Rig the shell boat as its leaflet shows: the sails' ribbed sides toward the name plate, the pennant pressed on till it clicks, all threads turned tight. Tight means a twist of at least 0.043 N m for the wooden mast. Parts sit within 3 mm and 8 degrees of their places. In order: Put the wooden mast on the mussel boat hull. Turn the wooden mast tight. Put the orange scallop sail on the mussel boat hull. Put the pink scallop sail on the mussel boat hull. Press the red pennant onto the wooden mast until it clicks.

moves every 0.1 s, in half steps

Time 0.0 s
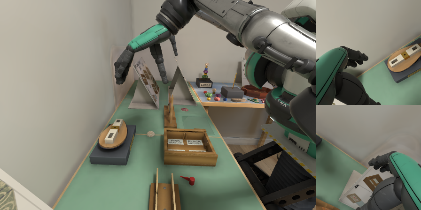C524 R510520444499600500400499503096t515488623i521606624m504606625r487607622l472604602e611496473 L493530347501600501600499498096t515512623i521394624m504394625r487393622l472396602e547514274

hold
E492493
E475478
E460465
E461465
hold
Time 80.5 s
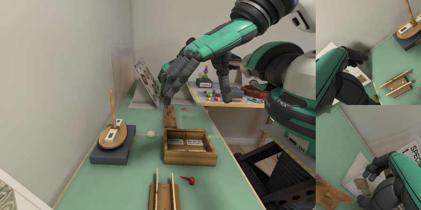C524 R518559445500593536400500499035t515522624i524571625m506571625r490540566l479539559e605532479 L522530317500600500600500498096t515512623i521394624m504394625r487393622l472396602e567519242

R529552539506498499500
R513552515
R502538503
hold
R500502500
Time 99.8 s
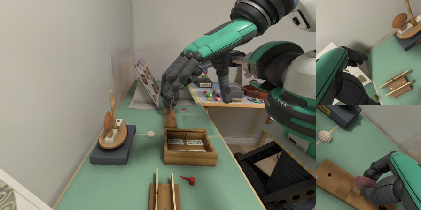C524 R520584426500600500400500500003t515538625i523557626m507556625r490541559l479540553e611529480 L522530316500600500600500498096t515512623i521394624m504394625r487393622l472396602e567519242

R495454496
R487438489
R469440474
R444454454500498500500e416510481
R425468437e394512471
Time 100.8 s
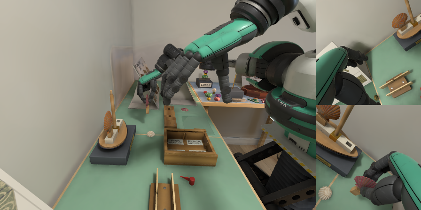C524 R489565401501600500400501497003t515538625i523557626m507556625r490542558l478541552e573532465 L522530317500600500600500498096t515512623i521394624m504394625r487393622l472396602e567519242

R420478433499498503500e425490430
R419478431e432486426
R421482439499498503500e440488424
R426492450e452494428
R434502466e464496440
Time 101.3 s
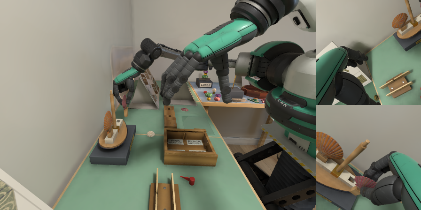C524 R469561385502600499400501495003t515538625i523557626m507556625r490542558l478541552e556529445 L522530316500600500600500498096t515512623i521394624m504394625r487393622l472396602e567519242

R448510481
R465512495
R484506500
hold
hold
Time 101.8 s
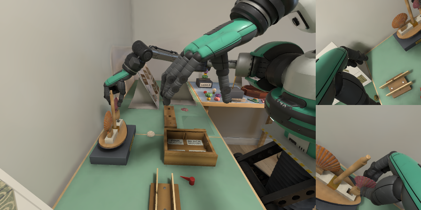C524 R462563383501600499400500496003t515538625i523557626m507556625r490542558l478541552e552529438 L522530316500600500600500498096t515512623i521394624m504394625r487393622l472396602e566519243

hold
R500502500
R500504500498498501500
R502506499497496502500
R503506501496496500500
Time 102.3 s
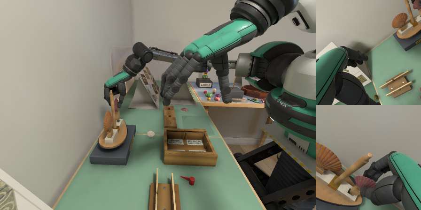C524 R463564383500600497400499494003t515538625i523557626m507556625r490542558l478541552e552530439 L522530316500600500600500498096t515512623i521394624m504394625r487393622l472396602e567519243

R503508501
R500510500
R500512500
R502512499
R502510499
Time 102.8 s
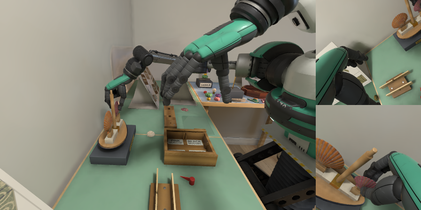C524 R463567383500600497400500493003t515538625i523557626m507556625r490542558l478541552e553532439 L522530316500600500600500498096t515512623i521394624m504394625r487393622l472396602e567519242

R500510500
R500510500
R500510500
R500510500
R500512500
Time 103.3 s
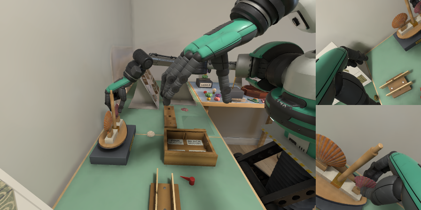C524 R462570383500600497400500493003t515538625i523557626m507556625r490542558l478541552e553533439 L522530316500600500600500498096t515512623i521394624m504394625r487393622l472396602e567519243

R500512500
R500512500
R500498500
hold
R500496500
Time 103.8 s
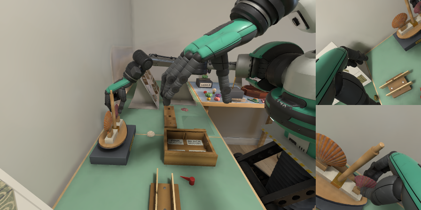C524 R462570383500600497400500493003t515538625i523557626m507556625r490542558l478541552e553533439 L522530316500600500600500498096t515512623i521394624m504394625r487393622l472396602e567519243

hold
hold
hold
Lm500501500
R500500500 Li498500500m500515500r500508501l500502501
Li496500500m500547485r500538496l502520507
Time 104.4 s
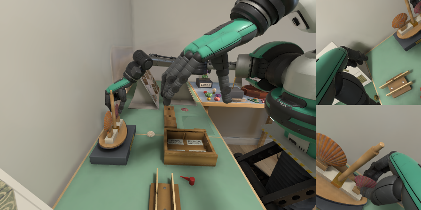C524 R462570383500600497400500493003t515538625i523557626m507556625r490542558l478541552e553533439 L522530316500600500600500498096t515512623i521394624m504397625r488395622l472396602e567519243

Li495500500m501555465r502563471l505552498
Lm502542453r502554450l507562471
Li498500500m502518464r502527451l505542452
Lr501505473l502513461
Ll500500484
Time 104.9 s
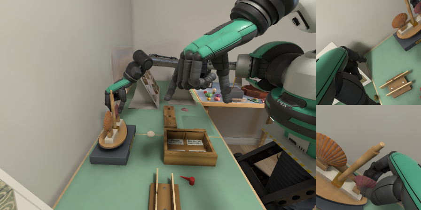C524 R462570383500600497400500493003t515538625i523557626m507556625r490542558l478541552e553534439 L522530316500600500600500498072t515512623i516395624m506456576r490460569l478462565e567519243

Lr501500498l501500498
Rt500504499i500498499m500498499 L501504502500506500500t500495501i500505501m500500499r500500498l501500497
Rt501500500i500499500m500499500 L504514502500514500500t500489501i500511501
Rt500499500i500501500m500501500 L506526506500524500500t500488501i500511501
Rt500498500i500502500m500502500 L507534508500532500500t500489500i500512496
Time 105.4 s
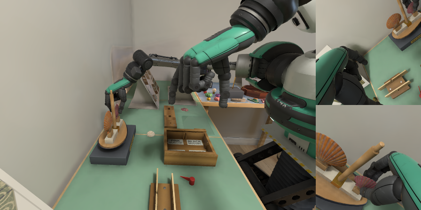C524 R462570383500600497400500493006t515537625i523558626m507556626r490542558l478541552e553534439 L523533317500600500599500488057t515502624i516405625m506456574r490460566l479461560e568521241

Rt500498500i500503500m500503500 L508538509500536500500t500490494i500513487
R500498500t500498500i500503500m500503500 L508538509500538500500t500488487i501514483
R501490502t500492500i500508500m500508500r500500502l500499502 L508538509502540499500t501489483i501511487
R501474502t500487500i500512500m500513500l500499504 L508540509502540499500t501491487i501509494
R504458507i500509500r500499506l500499503 L508540509501538502500i500503499
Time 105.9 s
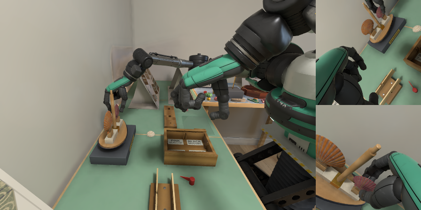C524 R462568383500600497400500493022t515529625i523567626m507565625r490541559l478540554e553533439 L524543320501600500589499454029t517485608i517425608m506456574r490460566l479461559e574528236

R508444514l501498503 L508540509501538502500t500496498i500504500
R521438532r500499505l501499503 L508538509500538500500t500495500i500502500
R540438553r500500502 L509538508500538500500t500496500i501504499m500500499r500499499
R554440570502500499500r500500502 L509538511502538499500t500499500i500501500m500500501r500499500
R562444575l500500502e548478567 L509538511502538499500t500500499i500502499m500501500
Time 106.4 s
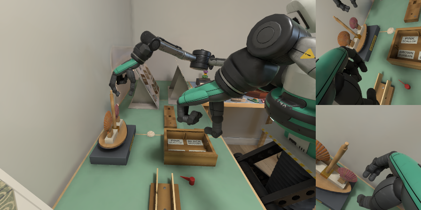C524 R470552394499600497400499493034t515522625i523571626m507572625r490540565l479539558e558528449 L526554322500600500567500426021t516479607i517430607m506456574r490460566l479461559e579533233

R563448577502498499500 L508540509500538500500t500495498i500505498m500500498r500500498l500500498
R563448577 L508540509500538500500t500499500i500499500m500500499r500500501l500500501
R563450577503500498500 L509540511500538500500t500499501m500500501r500500501l500500501
R562450575 L508538509500538500500e495510503
R554456566 L508540509500538500500m500500501
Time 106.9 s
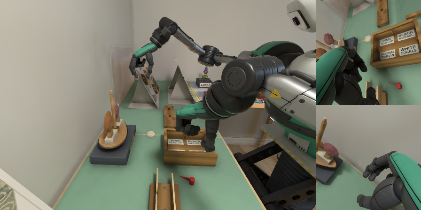C524 R487539414499600499400499493035t515522625i523571626m507572625r490540566l478539560e573524465 L529565325501600500537499407019t516477607i517429607m506457574r490460566l479461560e578536234

R540466551 L508538509500538500500
R525478532 L508538509500538500500
R511490512 L507538508500538500500
L507544508500534500500
R500500500 L504552507500526500500
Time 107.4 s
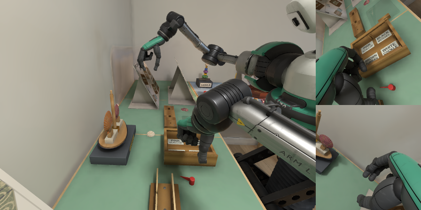C524 R493534421500600499400500493035t515522625i523571626m507572625r490540566l478539560e579523469 L530575328500600500503500400019t516477607i517429607m506457574r490460566l479461560e575541237

L503558505500516500500
L504554502
L503540501
hold
L500504500
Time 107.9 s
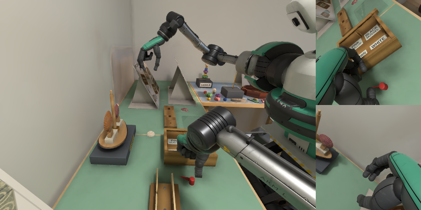C524 R493534421500600499400500493035t515522625i523571626m507572625r490540566l478539560e579523469 L531587328500600500496500400019t516477607i517429607m506457574r490460566l479461560e575546238

L500500500
hold
L499512498500508500500
L499534498501522502500
L497552499502526499500
L497562499500520500500
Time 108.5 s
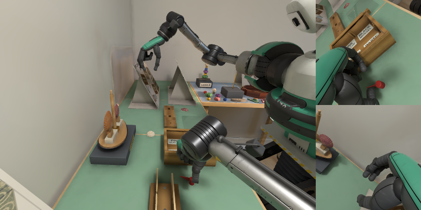C524 R493534421500600499400500493035t515522625i523571626m507572625r490540566l478539560e579523469 L531593328500600500484500401019t516477607i517429607m506457574r490460566l479461560e574549240

L500558500500510500500e498514508
L502546499
L502528499
hold
L500502500
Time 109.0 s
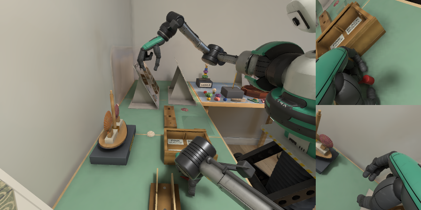C524 R493534421500600499400500493035t515522625i523571626m507572625r490540566l478539560e579523469 L531604328500600500479500402019t516477607i517429607m506457574r490460566l479461560e574551241

hold
hold
Lt501495500i500505501
hold
Li501505500
Li501506500
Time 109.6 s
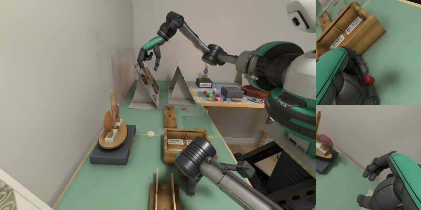C524 R493534421500600499400500493035t515522625i523571626m507572625r490540566l478539560e579523469 L531604328500600500480500402013t517473607i517433608m506457574r490460566l479461560e574551241

Lt500499500i501506500
Lt500498500i500505500
Lt500497500i500506500
Lt500496500i500506500
Lt500496500i501506500
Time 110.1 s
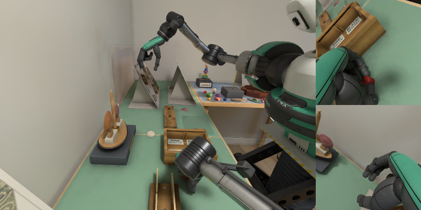C524 R493534421500600499400500493035t515522625i523571626m507572625r490540566l478539560e579523469 L531604328500600500480500402005t517470607i518441609m506457574r490460566l479461560e574551241

Lt500500499i500502499
Lt501497497i501504496m500500498r500500498l500500498
L500500500500502500500t501494496i501506495m500500497r500500497l501500497
Lt501493497i501507496m500500497
Lt500493497i501509496m500500497r500500497l501499497
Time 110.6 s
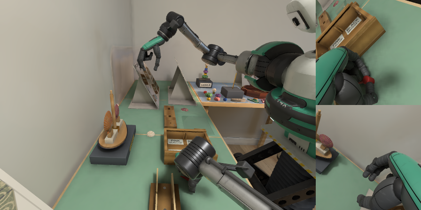C524 R493534421500600499400500493035t515522625i523571626m507572625r490540566l478539560e579523469 L530604328500600500479500402003t518468606i518442608m506457572r490460564l479461557e574552241

Lm500500497r500500497
Lm500500497l500500498
Li502509495m500500497r500500497l500500498
hold
Lm500500497r500499497l500499498
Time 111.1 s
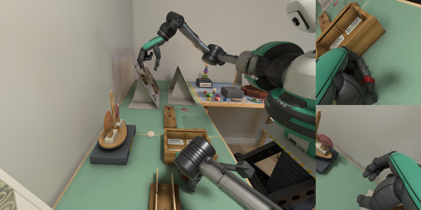C524 R493534421500600499400500493035t515522625i523571626m507572625r490540566l478539560e579523469 L530604328500600500479501402003t518467607i518442608m506457567r490460560l479460554e574552241

L500488500
L500466500m500500497r500499498l500499498
L497440502500498500500
L491422505500494500500m500499498r500499498
L481422511500484500500
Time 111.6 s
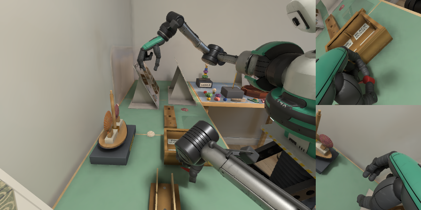C524 R493534421500600499400500493035t515522625i523571626m507572625r490540566l478539560e579523469 L530593328500600501481501402003t518467607i519442608m506456564r490459557l478459552e573548241

L466436522500472500500
L458454527500464500500
L458464527500462500500m500499500r499499499l500499499
L459466526500462500500e479484512
L459464526501462502500
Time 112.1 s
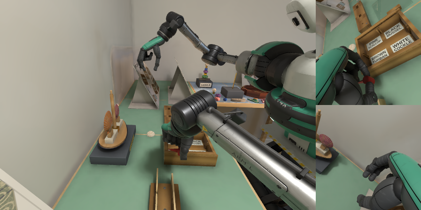C524 R493534421500600499400500493035t515522625i523571626m507572625r490540566l478539560e579523469 L519580335500600500512500401004t518467607i519442608m506455563r490457556l478458551e567545244

L458462527501460502500
L456462528500460500500
L454462529500462500500
L454462529501462502500
L455462526501460502500
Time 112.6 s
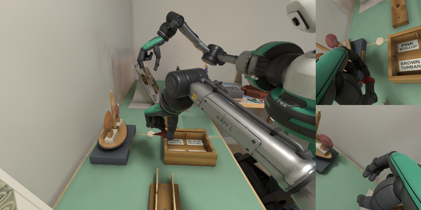C524 R493534421500600499400500493035t515522625i523571626m507572625r490540566l478539560e579523469 L507570342500600501546501411004t518467607i519442608m506455563r490457555l478458551e560541251

L457462525501460502500
L456464528499460503500
L456464528498462501500
L456462528500462500500e469470543
L456462528501460502500
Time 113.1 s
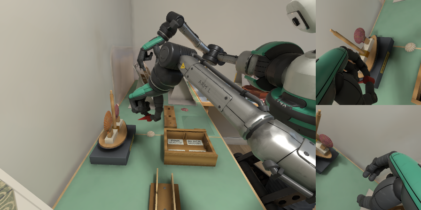C524 R493534421500600499400500493035t515522625i523571626m507572625r490540566l478539560e579523469 L495560349501600501575500433004t518467607i519442608m506455563r490457555l478458551e552535261

L456462528499460503500
L456462528499462503500
L456462528501462502500
L456462528500460500500
L456462528500460500500
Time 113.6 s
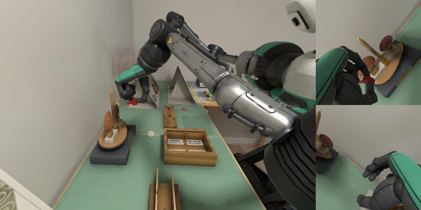C524 R493534421500600499400500493035t515522625i523571626m507572625r490540566l478539560e579523469 L483550357500600501594500465004t518467607i519442608m506455563r490457555l478458551e545528277

L456462528499462503500
L458464527499462503500
L461464525499460503500
L459464526499460503500
L454462529501462502500
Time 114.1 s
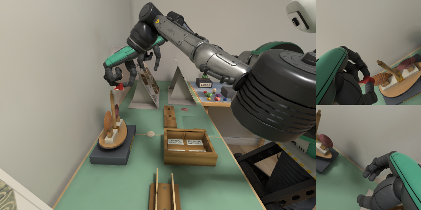C524 R493534421500600500400500493035t515522625i523571626m507572625r490540566l478539560e579523469 L471541364499600501600500501004t518467607i519442608m506455563r490457555l478458551e542519297

L456468528500466500500e515454599
L465482523498468501500e525456592
L477502516499476503500e521472562
L488524507e506494522
L496532500e498508492
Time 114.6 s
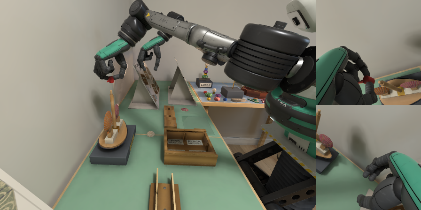C524 R493534422500600499400500493035t515522625i523571626m507572625r490540566l478539560e579523469 L463539369500600500597500524004t518467607i519442608m506455563r490457555l478458551e547510316

L496518498
hold
hold
hold
hold
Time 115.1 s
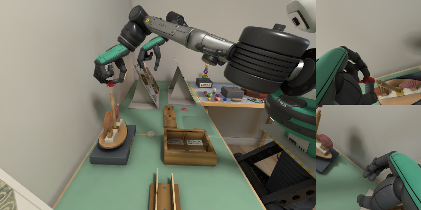C524 R493534422500600499400500493035t515522625i523571626m507572625r490540566l478539560e579523469 L463542369499600501597501524004t518467607i519442608m506455563r490457555l478458551e546511315

hold
L500502500498498501500
L500506504498496501500
L501508506497496499500
L500508504497496499500
